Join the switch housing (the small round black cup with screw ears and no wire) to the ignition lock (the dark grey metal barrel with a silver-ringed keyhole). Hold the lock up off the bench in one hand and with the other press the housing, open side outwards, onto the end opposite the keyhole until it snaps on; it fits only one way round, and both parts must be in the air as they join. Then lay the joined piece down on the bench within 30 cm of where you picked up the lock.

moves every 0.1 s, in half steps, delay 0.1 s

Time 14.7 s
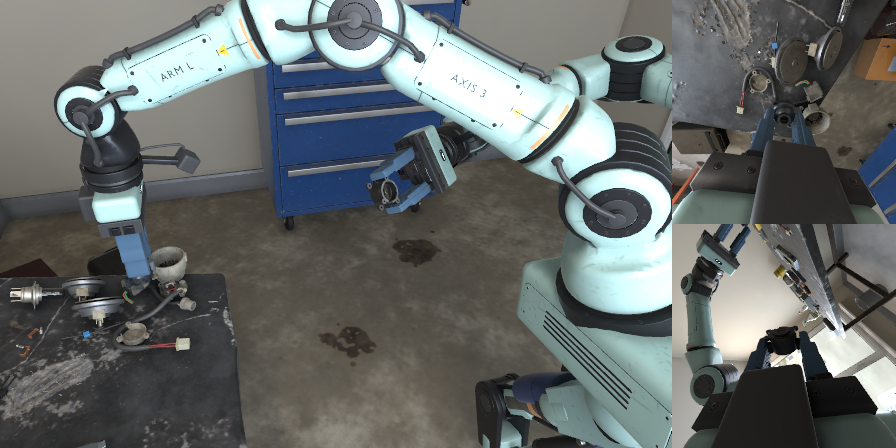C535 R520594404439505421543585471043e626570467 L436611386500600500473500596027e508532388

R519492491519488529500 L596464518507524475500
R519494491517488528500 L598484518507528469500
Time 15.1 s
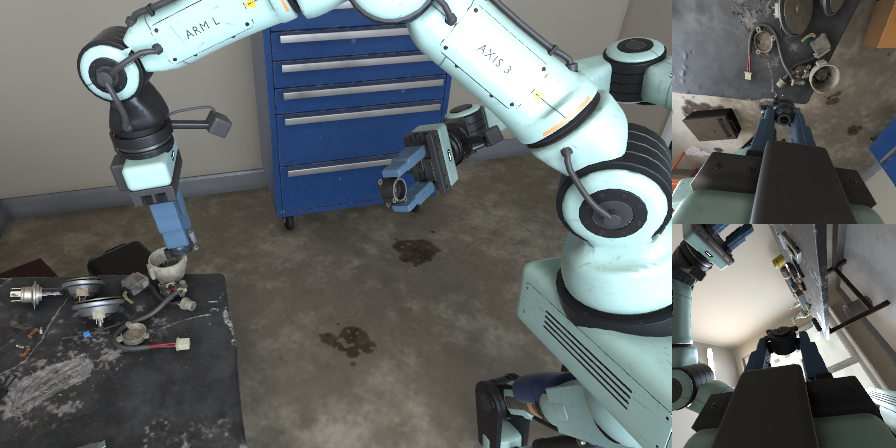C535 R523592402444504418529594484043e626571468 L452602389513599503485499599027e515521388

R520498489520488528500 L596490515508530465500
R519500491520488528500 L596490515508530465500
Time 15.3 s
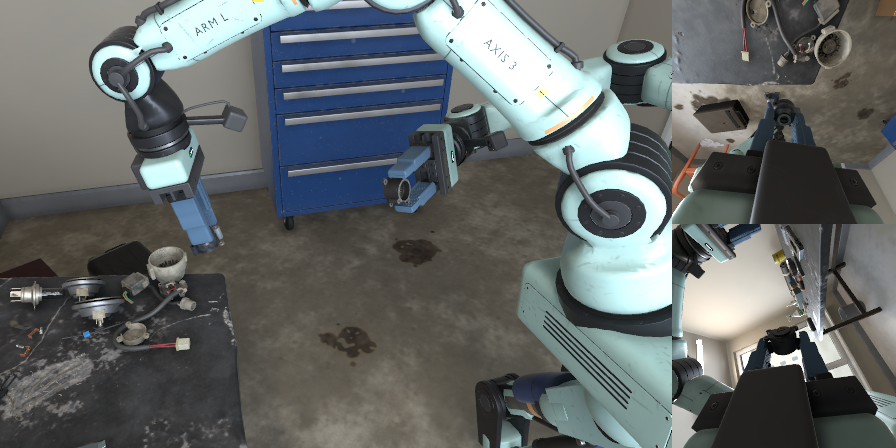C535 R524592401446503416522597490043e627572468 L460601390522597504493498600027e517518387

R519502491520488528500 L596490515508530465500
R519506491519488529500e504516502 L596488515508532468500
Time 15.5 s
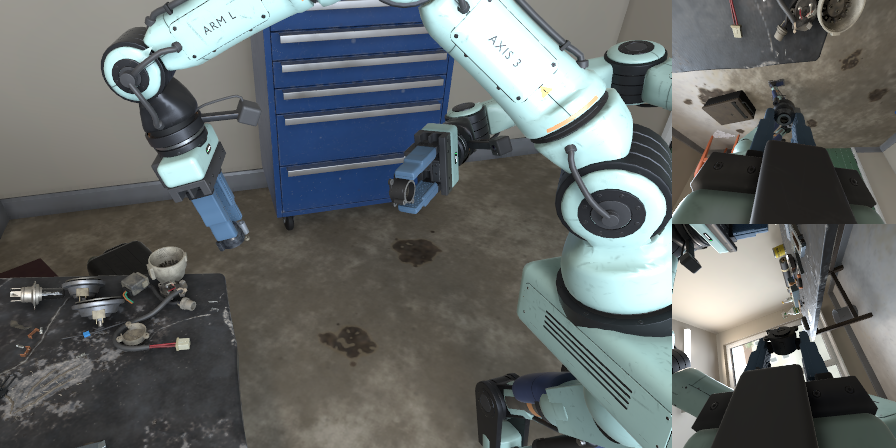C535 R526592401448504414514599497043e627572468 L468600392533594504502495600027e519517387

R519508491519488529500e504518502 L596488515508532468500
R519508491517490528500 L594488514508530468500
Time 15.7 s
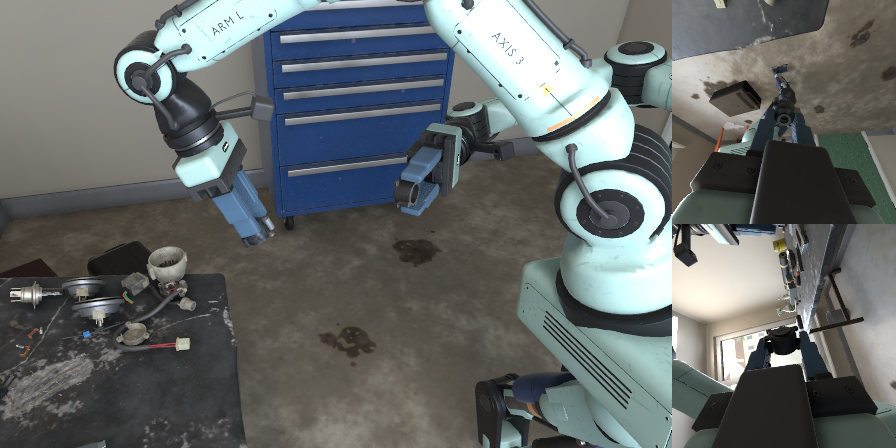C535 R528592400451505413505600503043e627573468 L477600393542591503511492599027e520515387

R519510491519490526500 L593488512510530466500
R519512491520488528500 L593486512510530466500
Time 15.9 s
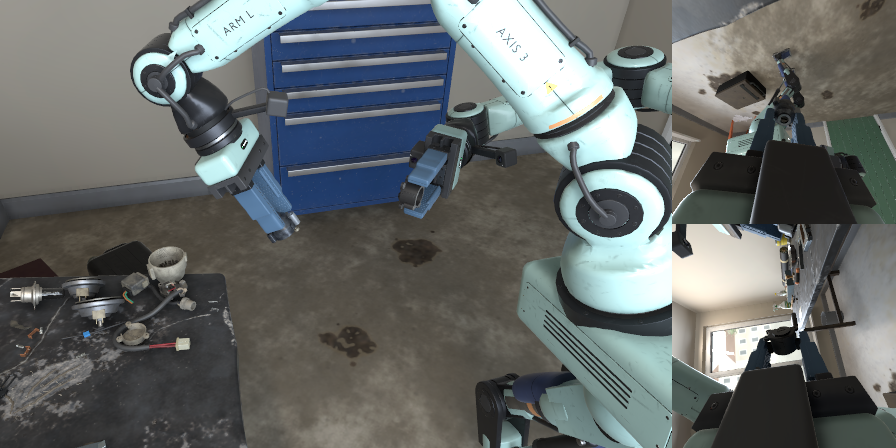C535 R529593399454506412496600508043e628574468 L485599394550586500519488597027e522513387

R519514491519488529500 L593486512508530468500
R519516491519488529500 L593486512508530468500
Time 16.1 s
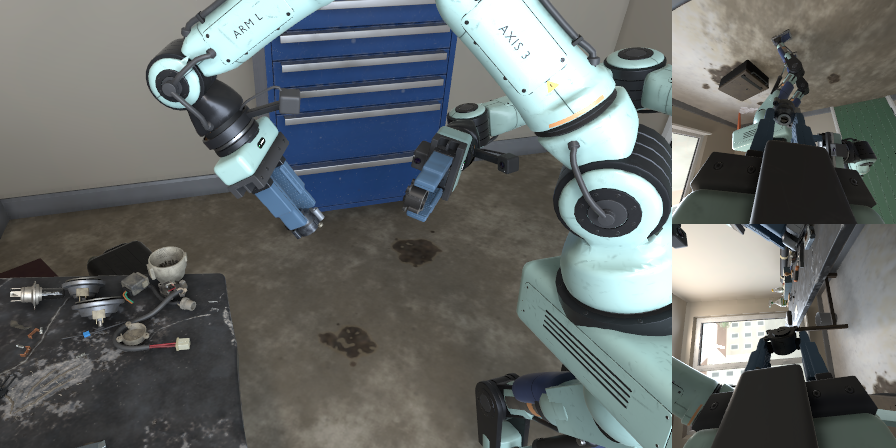C535 R531594398456507411488598514043e628575468 L493597395559581498527483595027e523512387

R519518491517490528500 L593486512508530468500
R519520491519490526500 L592486511508530468500
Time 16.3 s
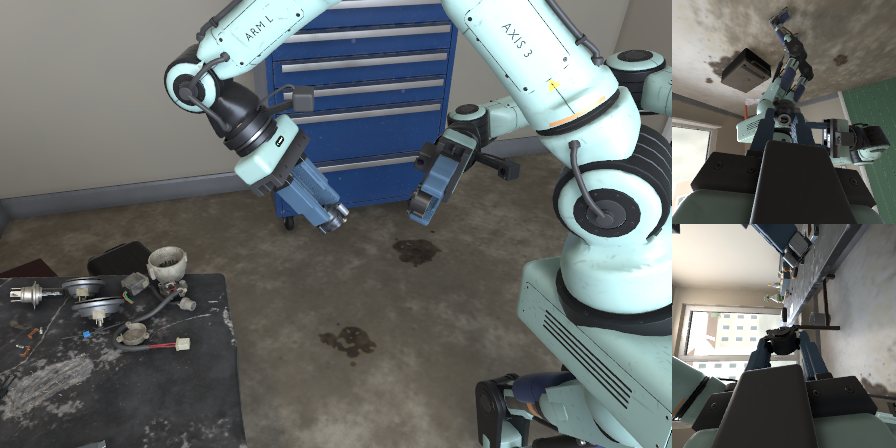C535 R533595397458508409479596519043e628576468 L501596396566575494533478592027e524511388

R517522492519490526500 L590486512507530466500
R516522494517490525500 L586486511508528468500
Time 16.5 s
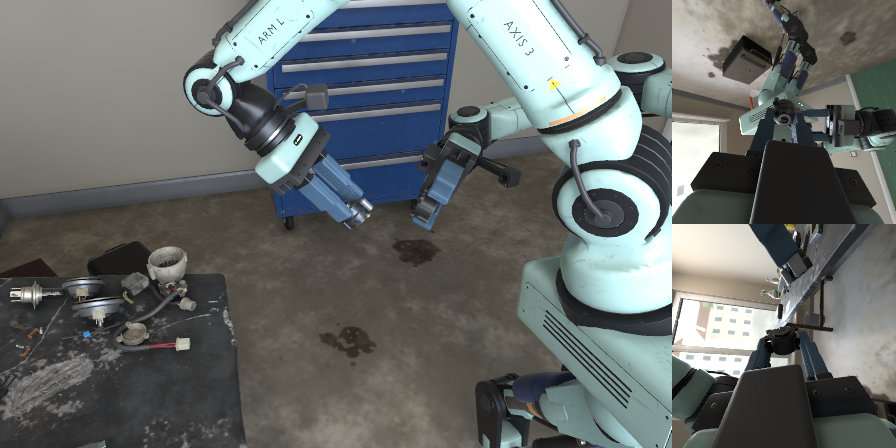C535 R534597397460510409470593523043e629577468 L509595397572569490539472588027e525510388

R514520495515490522500 L576486509508526471500
R512516495512494516500 L558490507505520479500
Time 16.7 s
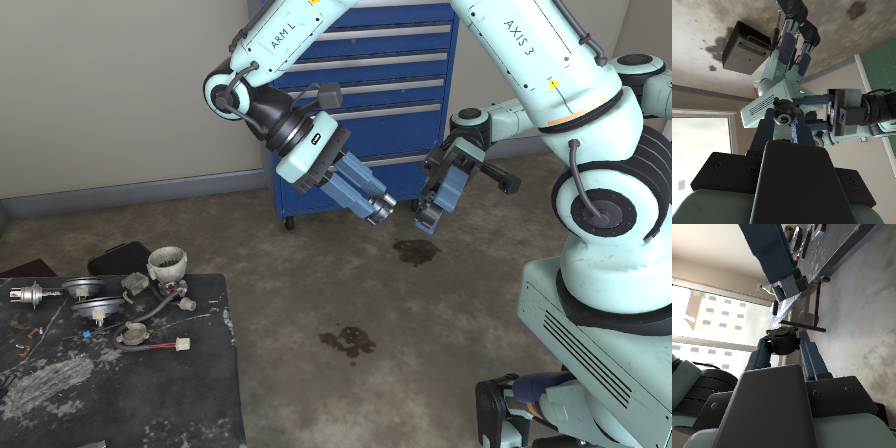C535 R536599396462512408462589527043e629578468 L517594398577562485544466583027e526510389

R507512496507496510500 L539492504503514486500
R503510497505498506500 L522496504502508490500
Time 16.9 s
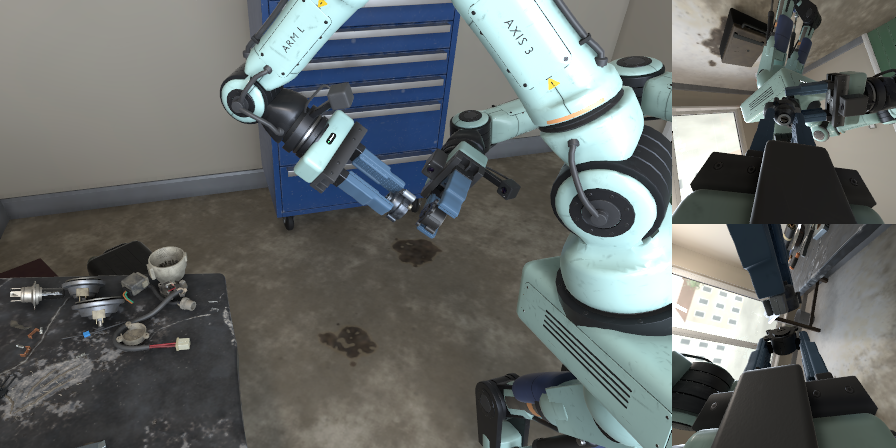C535 R537601396464513408457585529043e629578468 L523593399580556481547461579027e527509389

R501506499503498503500 L514498501
L507500502
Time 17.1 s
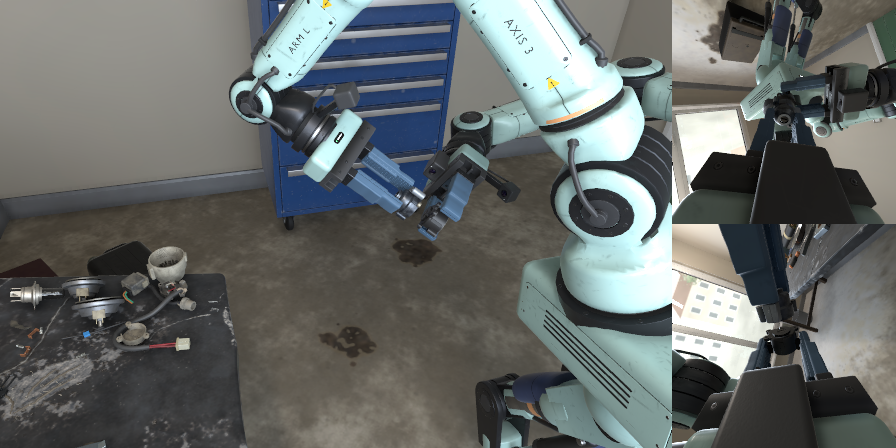C535 R537601395464514408455584530043e629579468 L525593399581554478548459578027e527509390

hold
hold
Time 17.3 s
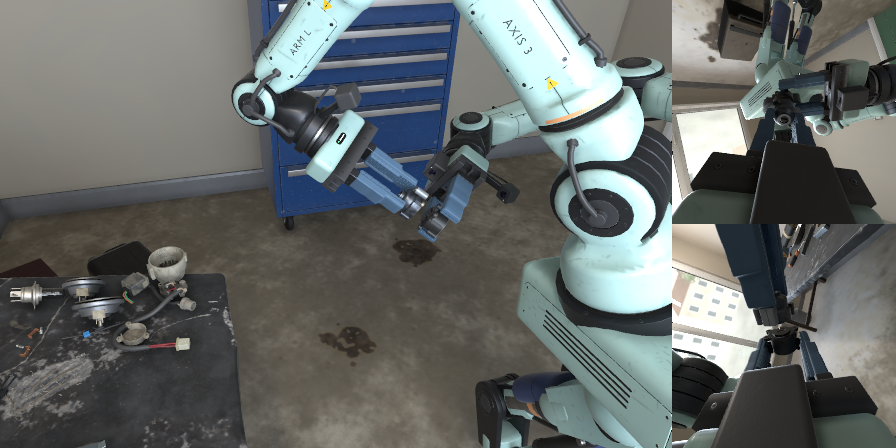C535 R537602395464514408454583531043e629579468 L526593399582553478548458577027e527509390

R500500500
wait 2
R494494503500498506500
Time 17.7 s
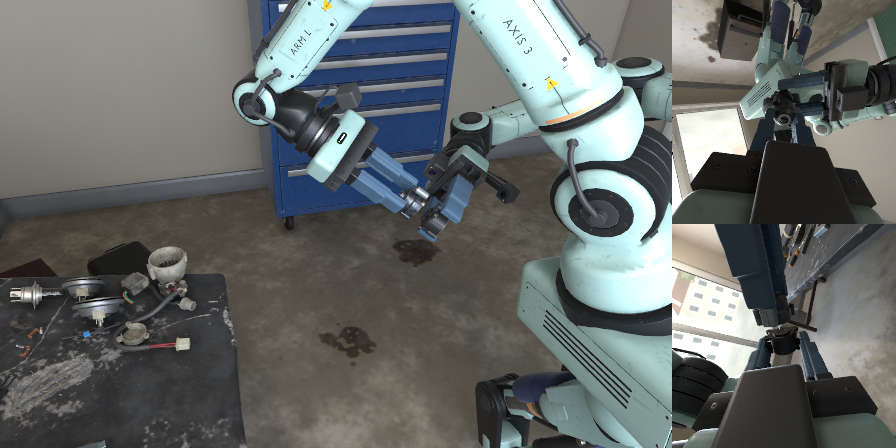C535 R537602395465514408454583531043e629579468 L526593399582553478548458577027e527509390

R486488505501496510500
R484486506501496510500
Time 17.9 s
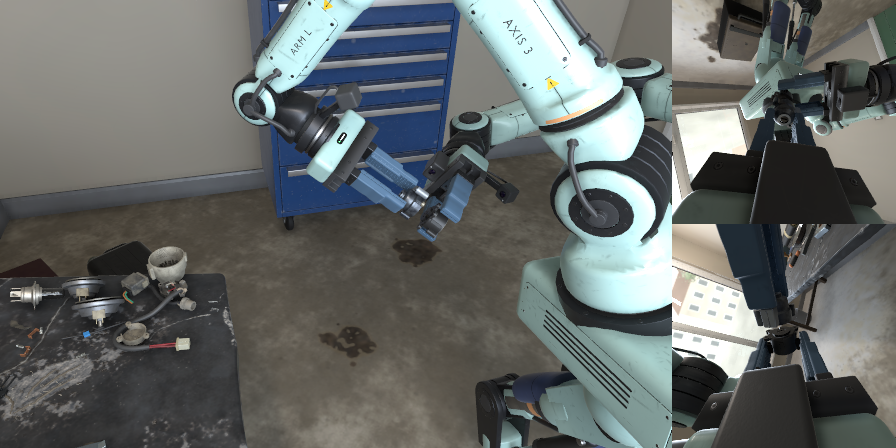C535 R537601395465514407452582530043e629579468 L526593399582553478548458577027e527509390

R486488505
R490492504
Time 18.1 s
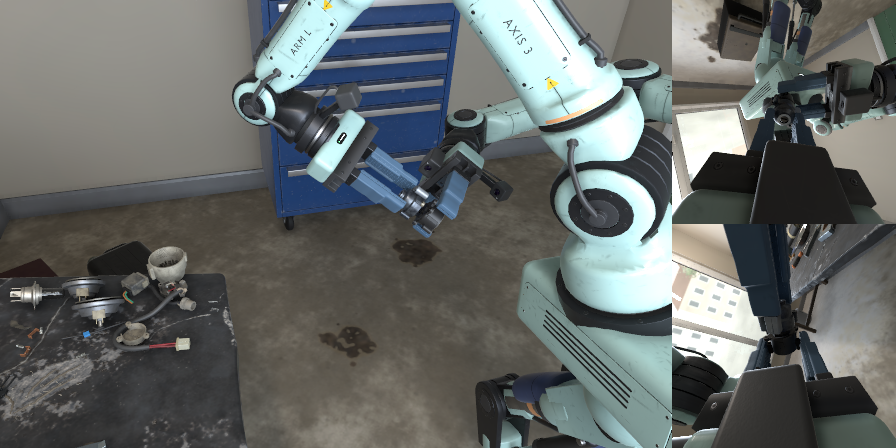C535 R535600396466513407450581530043e628579468 L526593399582553478548458577027e527509390

R491494502
R493498501
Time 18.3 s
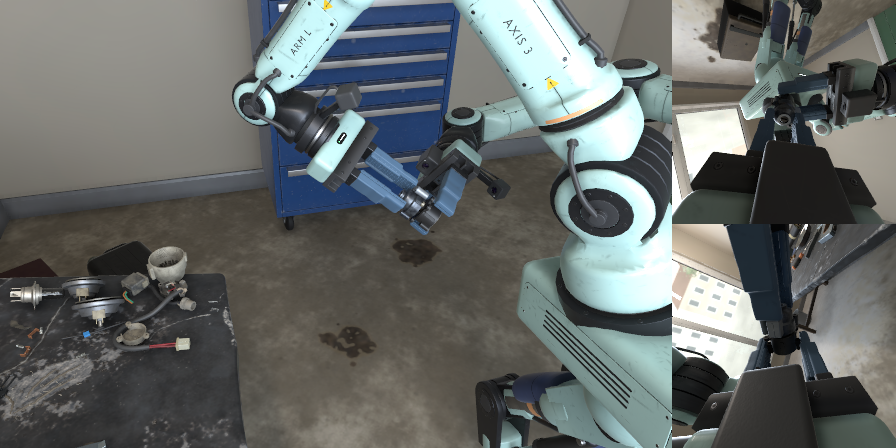C535 R535599396466513407449581530043e627579467 L526593399582553478548458577027e527509390

R493502504
R494500503499502496500
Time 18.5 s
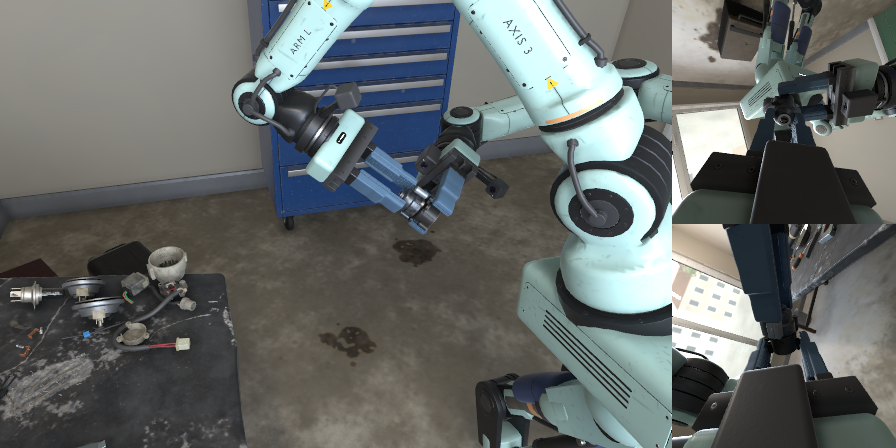C535 R534599396466513407449581530043e626579467 L526593399582553478548458577027e527509390

R494498503496502490500
R494492500
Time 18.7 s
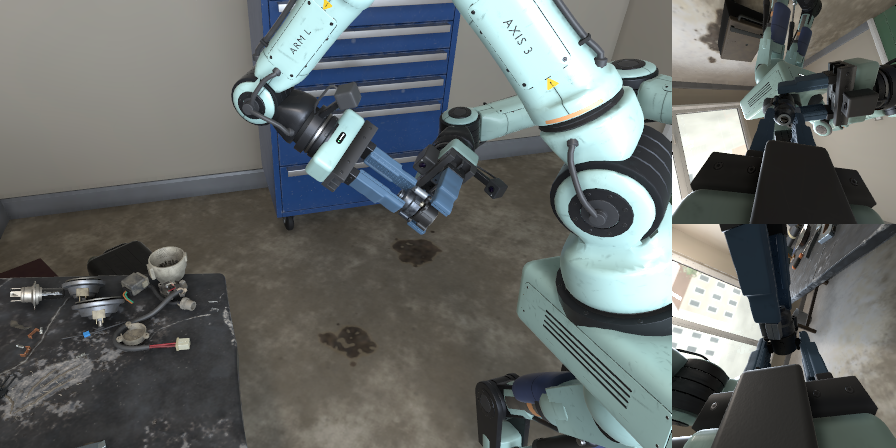C535 R534600397466513407450582530043e626579467 L526593400582553478548458577027e527509390

R491490502497502494500
R487488504
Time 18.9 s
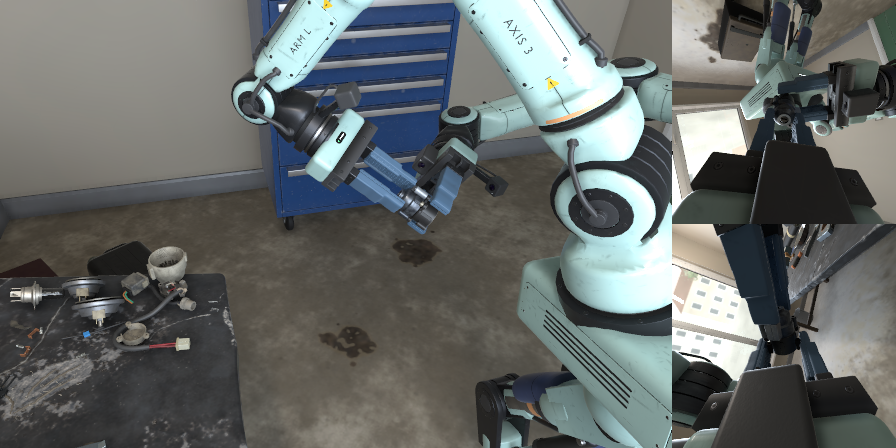C535 R534599396467513407453583529043e625578467 L526592399582553478548458577027e527509390

R481486506
R479484506
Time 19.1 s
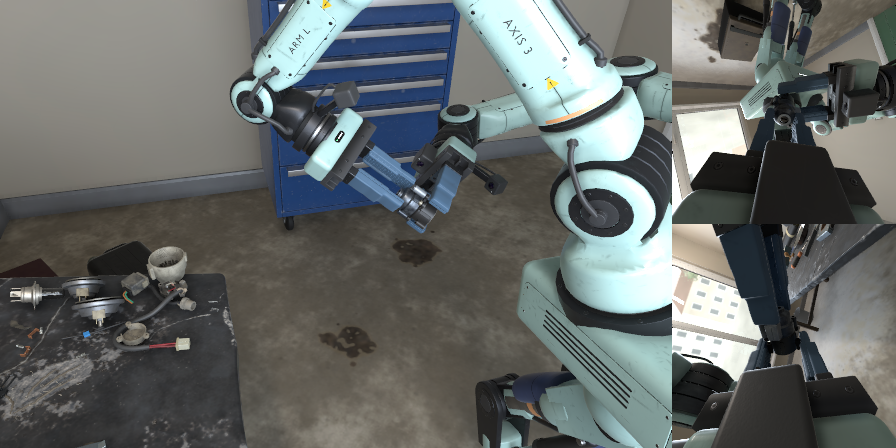C535 R533599397467514407453584529043e625578467 L525592400582553478548458577027e527509390

R476482506 L509504498
R479484506
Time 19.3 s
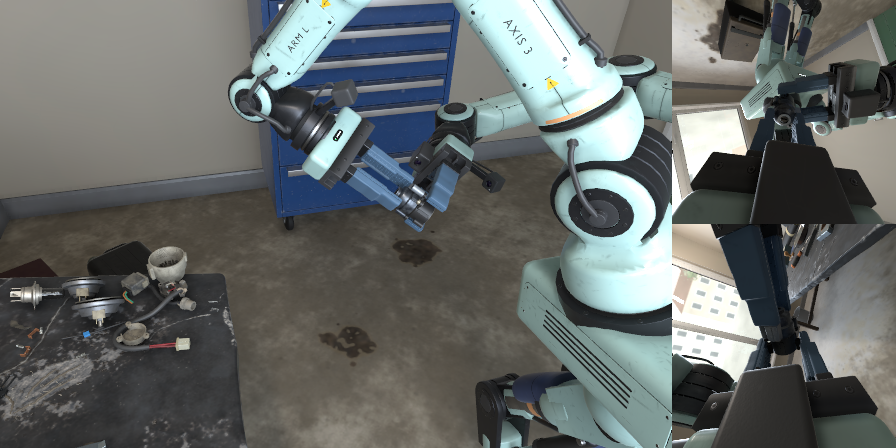C535 R532598397468514406453584529043e624577466 L525592400582553478548458577027e527509390

hold
hold
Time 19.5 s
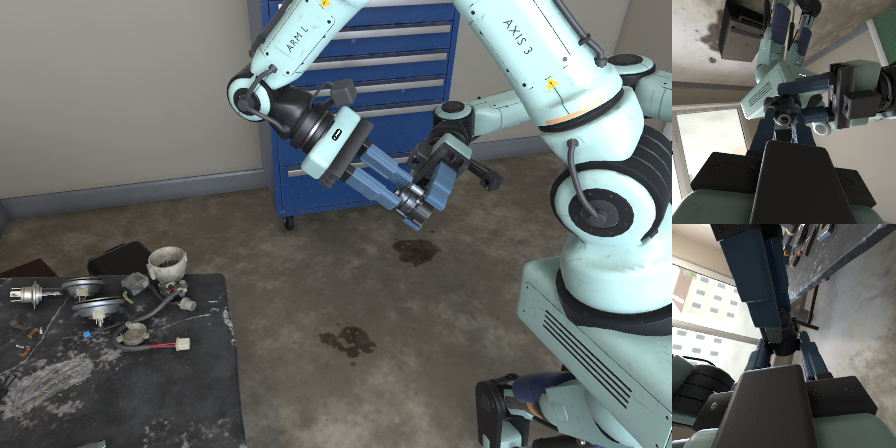C535 R532598397468514406453584529043e623577466 L524592400582554478548458577027e527509390

hold
R491492505
R497496503
R501498501
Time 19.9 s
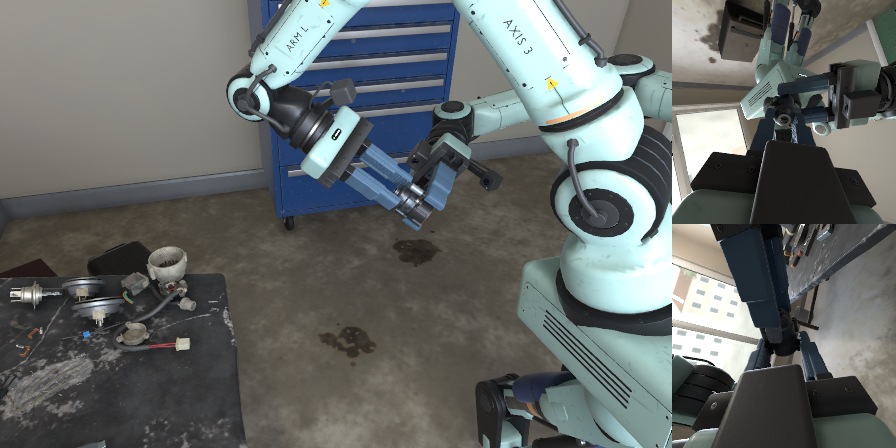C535 R532598397468514406453584529043e623577466 L524592400582554479548458577027e527509390

R506502500
R507502499
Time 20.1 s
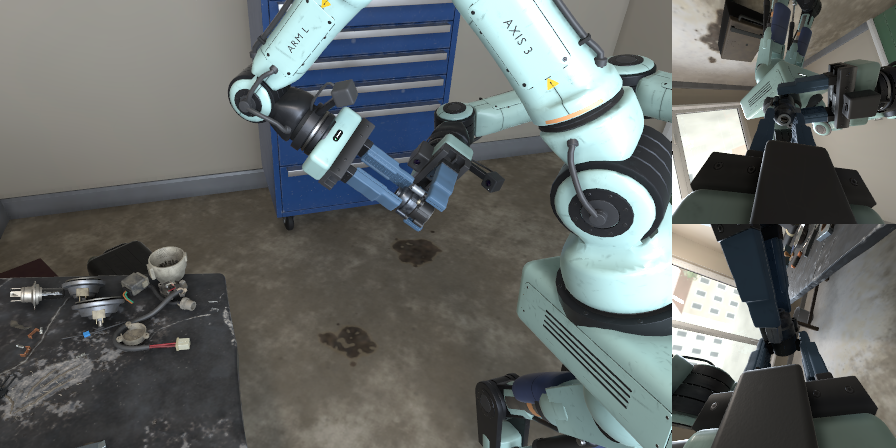C535 R532598397467514407453584529043e624577466 L525592400582553478548458577027e527509390

R508504500
R507504499
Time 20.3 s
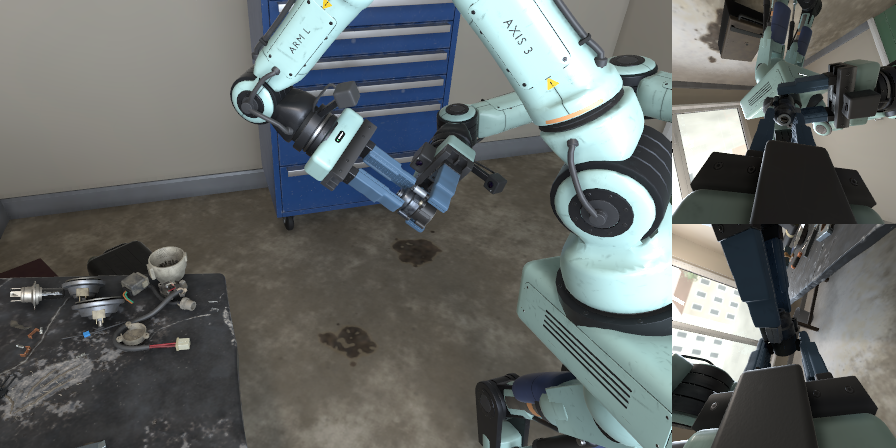C535 R533599396467514407454584529043e625577466 L526592399582553478548458577027e527509390

R506504500
hold
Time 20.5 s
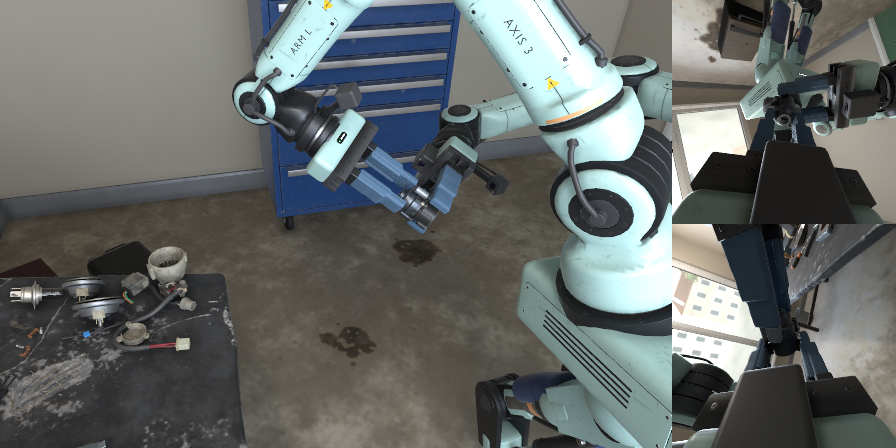C535 R533599396466513407454584529043e626578467 L526593399582553478548458577027e527509390

hold
R503502500
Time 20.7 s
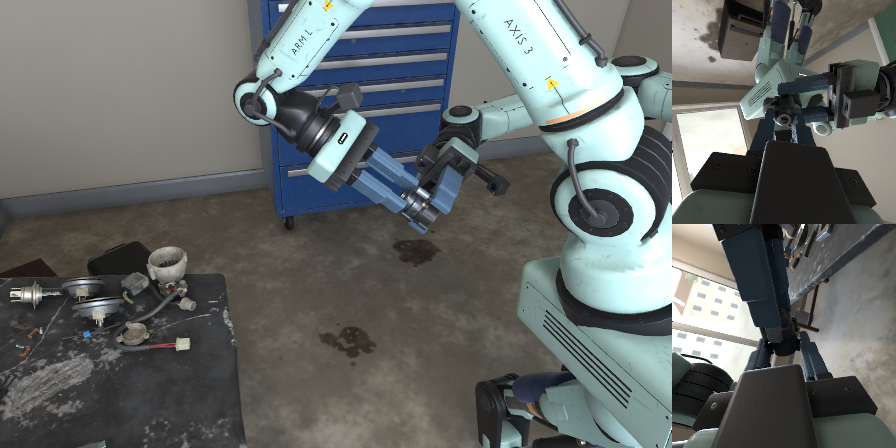C535 R534599396466513407454584529043e626578467 L527593399582553478548458577027e527509390

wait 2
R500500500500500500520
R499498501
hold
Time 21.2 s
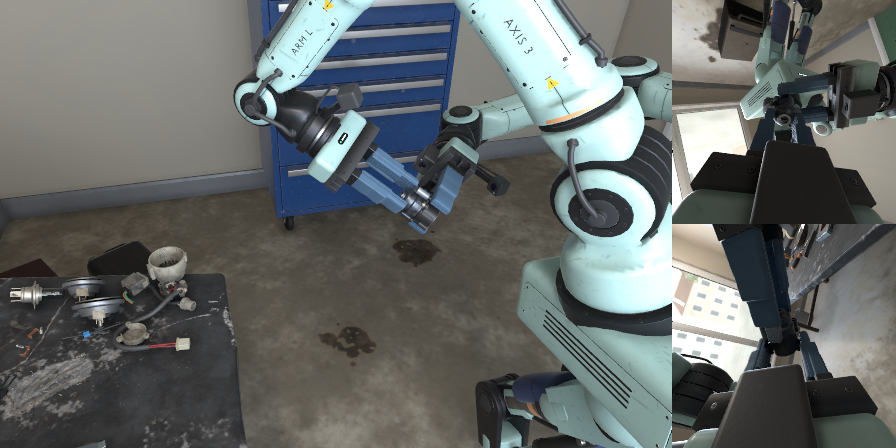C535 R534599396466513407454584529051e626578467 L527593399582553478548458577027e527509390

R500498506 L497498500
R509496527 L486496499500500503500
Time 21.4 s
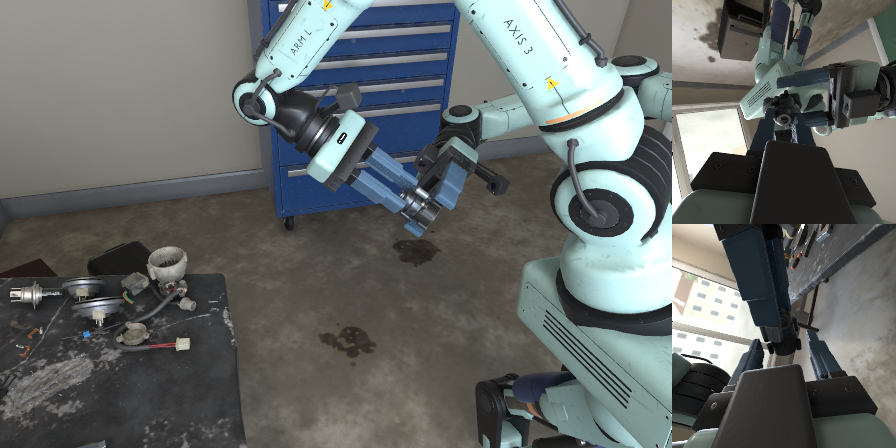C535 R534599396466513407454584529063e626578467 L526593399582553478548458577027e527509390

R519494553 L470496495500496506500
R526490569 L454500483498492513500
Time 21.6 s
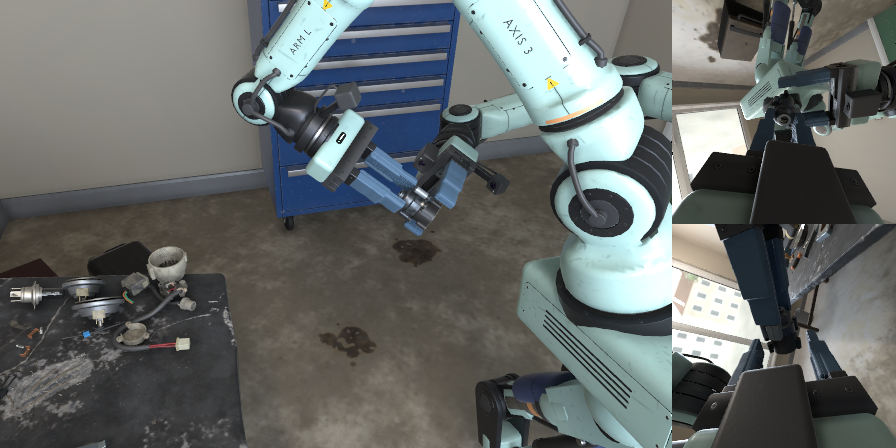C535 R534599398466513407454584529063e626577467 L526592399582553478548458577027e527509390

R527490570 L439510469499488520500
R523492560 L425518455499484528500
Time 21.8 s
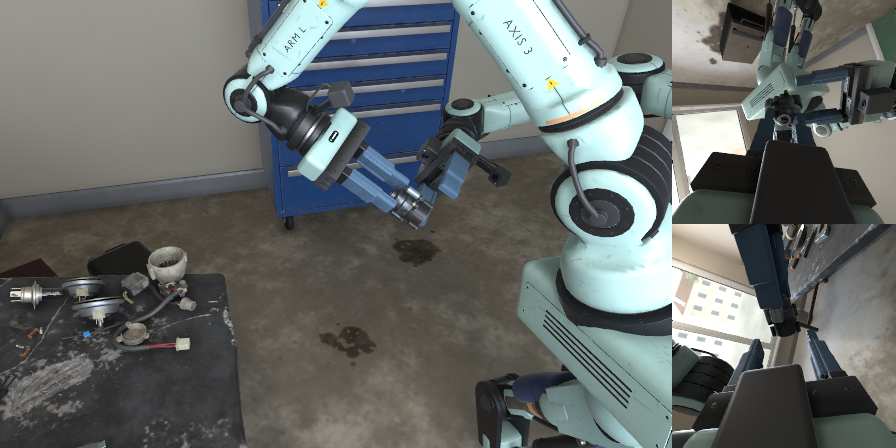C535 R536598404466513407454584529063e629577469 L522592398581555480547460578027e526510389

R517494545 L416524447499480534500
R510496526 L410528441497478535500
